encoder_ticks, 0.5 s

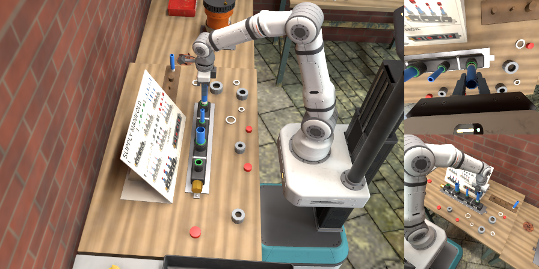R joints 23 15 111 0 55 -20, 481 -180 167, -1 0 -100, -5 -100 0, 24. Torso joints 429. Base. Camera 476 941 1276, 1 -63 -78, -100 -2 1
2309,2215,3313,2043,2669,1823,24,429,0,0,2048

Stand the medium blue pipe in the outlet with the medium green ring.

2309,2242,3338,2042,2618,1823,14,429,0,0,2048
